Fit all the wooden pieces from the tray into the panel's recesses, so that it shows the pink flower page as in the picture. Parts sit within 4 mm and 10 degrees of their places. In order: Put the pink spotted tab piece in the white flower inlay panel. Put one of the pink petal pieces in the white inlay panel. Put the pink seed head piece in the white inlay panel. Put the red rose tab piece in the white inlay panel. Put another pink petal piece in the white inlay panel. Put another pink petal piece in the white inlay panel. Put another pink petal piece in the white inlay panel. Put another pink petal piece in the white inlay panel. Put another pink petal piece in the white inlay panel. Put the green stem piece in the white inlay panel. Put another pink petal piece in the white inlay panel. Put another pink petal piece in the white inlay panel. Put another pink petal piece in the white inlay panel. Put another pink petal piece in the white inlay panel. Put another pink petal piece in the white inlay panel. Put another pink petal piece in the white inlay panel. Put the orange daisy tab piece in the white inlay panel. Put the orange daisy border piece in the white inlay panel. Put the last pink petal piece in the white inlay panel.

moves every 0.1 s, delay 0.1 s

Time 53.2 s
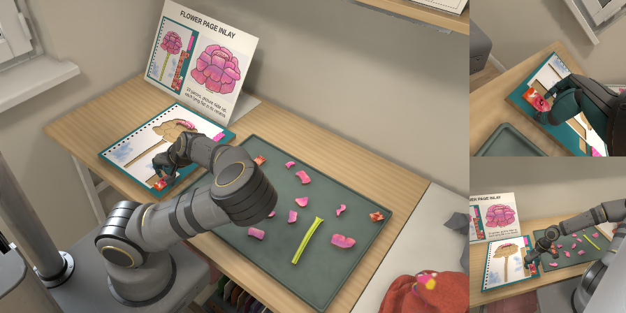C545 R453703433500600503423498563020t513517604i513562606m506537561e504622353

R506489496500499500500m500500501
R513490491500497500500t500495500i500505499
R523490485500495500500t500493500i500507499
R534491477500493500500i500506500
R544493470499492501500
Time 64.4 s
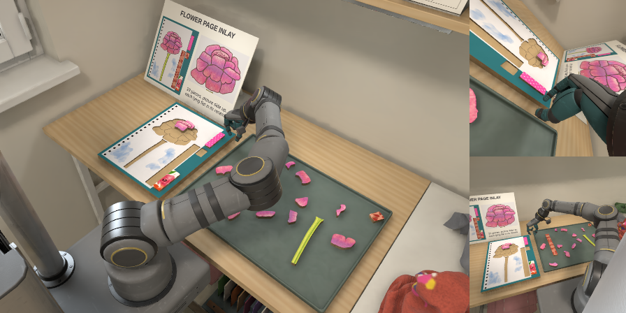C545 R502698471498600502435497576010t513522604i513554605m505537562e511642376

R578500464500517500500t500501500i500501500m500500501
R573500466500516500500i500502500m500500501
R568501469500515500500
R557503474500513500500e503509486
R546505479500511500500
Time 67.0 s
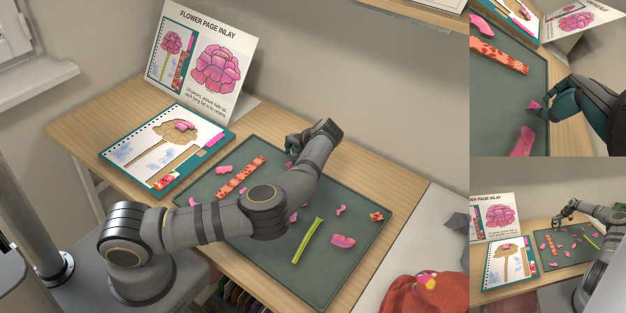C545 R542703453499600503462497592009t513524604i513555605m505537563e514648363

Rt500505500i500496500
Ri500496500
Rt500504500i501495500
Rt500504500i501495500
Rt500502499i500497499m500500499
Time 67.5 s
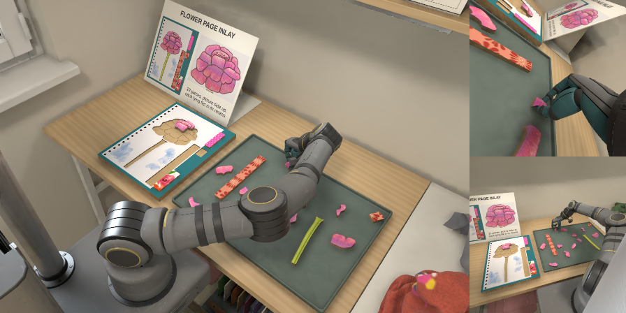C545 R542706453499600503462497592003t513528605i513551606m505537563e515649363

R500499500t500503499m500500498
R500495500m500500497
R499490500500501501500
R495485502500503501500m500500498
R489483505500505500500
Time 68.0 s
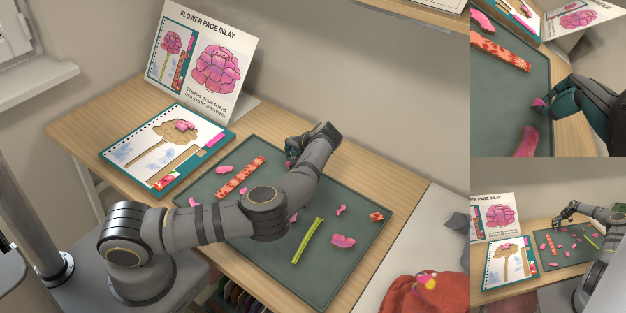C545 R542705453499600503462497592003t513528604i513551605m505537560e515648363

R478482510500509500500
R466483515500514500500
R452487521500520500500e488461494
R441491525500525500500
R430496529500528500500
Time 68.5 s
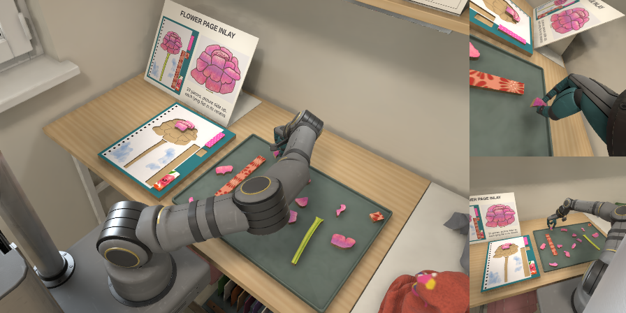C545 R529698459500600503481497598003t513528604i513551605m506537559e511635361

R423499532500531500500
R422501532500532500500
R425500531501532500500e416433562
R429497530502531500500e411450558
R432494530502530501500e418468548
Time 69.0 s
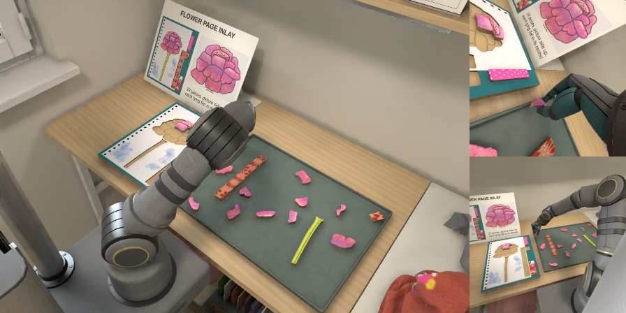C545 R502699470501600501518499598003t513528604i513551605m506537559e493613375

R432494530502529501500e428483541
R433495530502529500500
R437498528502527499500
R445500525501524499500
R456503519501519500500
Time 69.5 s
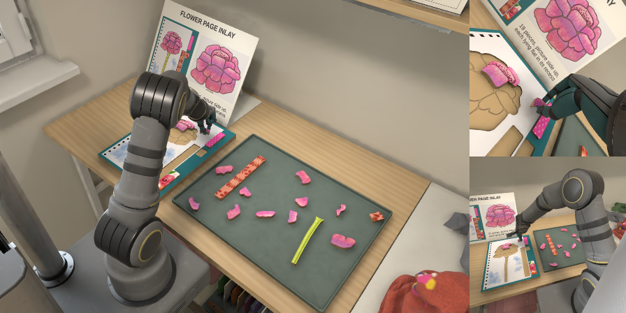C545 R475698481502600502556497583003t513528604i513551605m506537559e464606394

R469505513500513500500
R480505508500508500500
hold
hold
hold
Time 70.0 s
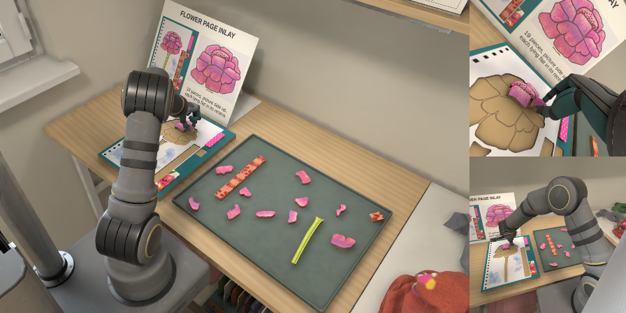C545 R466700485502600502565497576003t513528604i513551605m506537559e460609398

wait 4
R502500499
hold
hold
hold
R501499500
hold
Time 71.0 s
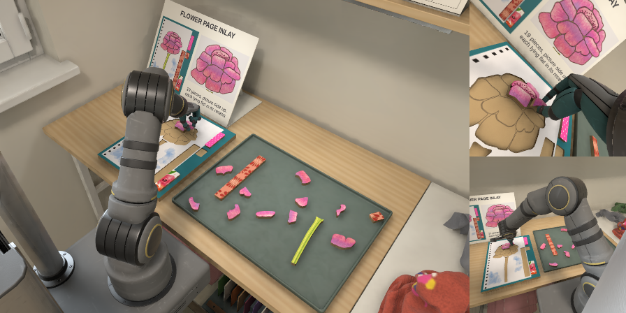C545 R466700485502600502565497576003t513528604i513551605m506537559e460609399

hold
R501501500500501501500
R500503500500501502500
R500505500
R500506500
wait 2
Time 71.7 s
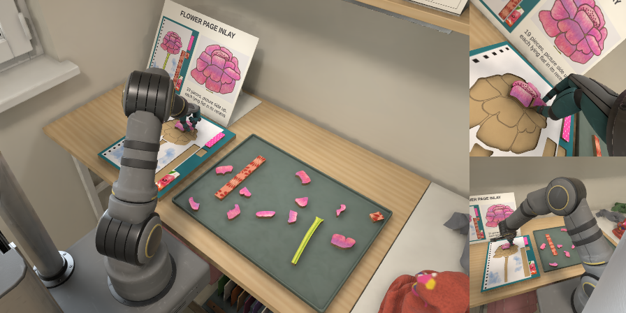C545 R466701485500600502566498575003t513528604i513551605m506537559e460609399

R501501499
hold
hold
hold
R500501501499500500500
R500503501
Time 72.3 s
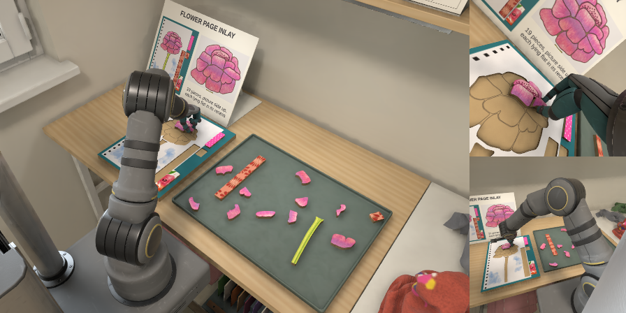C545 R466702485500600502566498575003t513528604i513551605m506537559e460609400

R500505501
R500505500
hold
Rt501502499i500498499m500500499
Rt500501500i500499500m500500499
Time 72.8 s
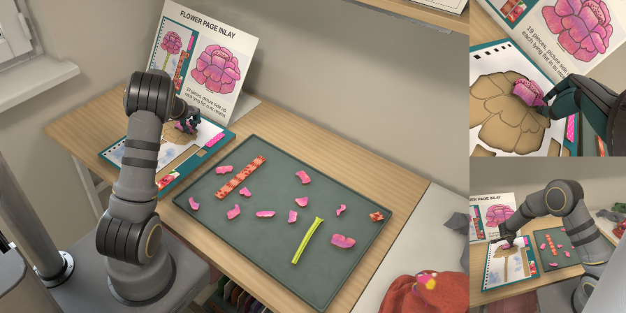C545 R466704485500600501566499575003t513528604i513551605m506537559e460610401

R501500500t500499500i500501500m500500501
Rt500499500i500501500m500500501
Rt500498500i500502500
Rt500498500i500503500
Rt500498500i500502500
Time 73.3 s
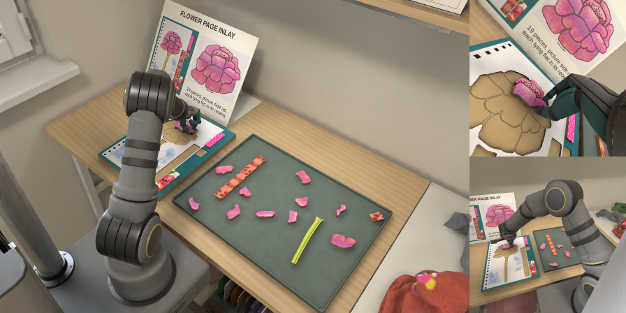C545 R466704485500600501566499575006t513526605i513552605m506537559e460611401

Rm500500501
Rt500499500m500500502
R501495499
R501490499
R505487496500502500500m500500501
R510487493500504500500
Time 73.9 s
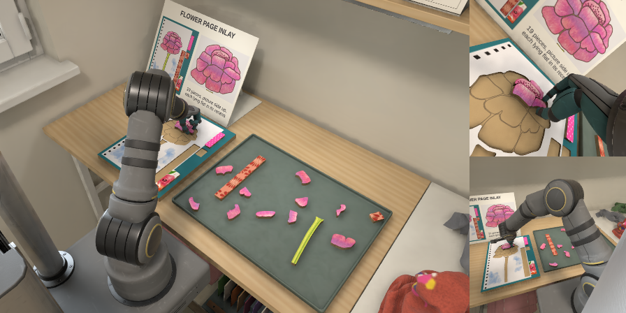C545 R466703485500600501566499575008t513525605i513554605m506537561e460610400

R519488486500507500500
R528489479500510500500
R539491471500514500500
R549494463500518500500
R557496457500521500500
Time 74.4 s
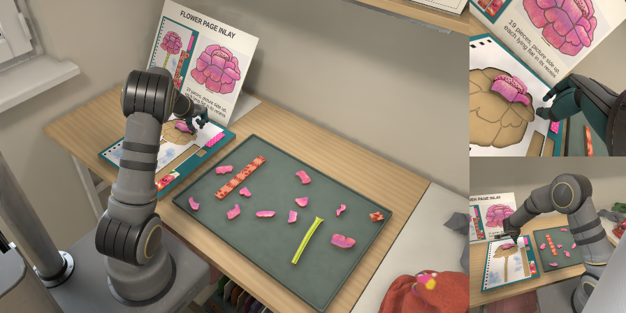C545 R473698480501600501573499568008t513525605i513554605m506537562e461606395

R563498453500523500500
R565499451500524499500
R566500450500525499500
R567500449499525499500
R567500449499525500500
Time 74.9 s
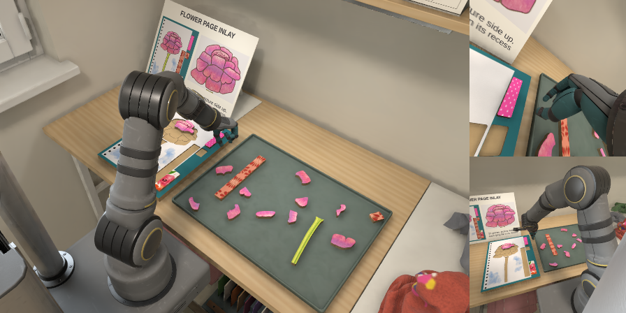C545 R497698463501600502590498544008t513525605i513554605m506537562e463602388

R567500449499525500500
R567500449500525499500
R567500449500525499500e518502493
R567500450500525499500
R567499450499525499500
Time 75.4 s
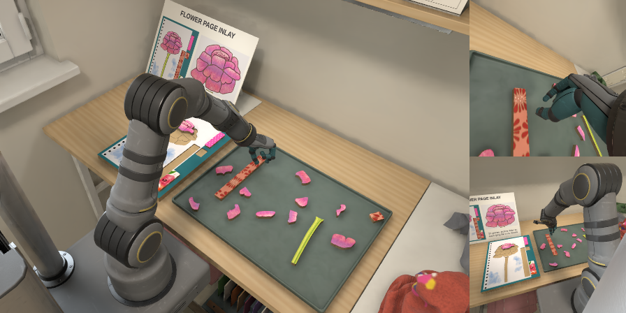C545 R523698444502600501599498512008t513525605i513554605m506537562e467602384

R567499450499525499500
R566500450499525499500
R566500450500525499500
R562501453500523499500
R558502456500521499500
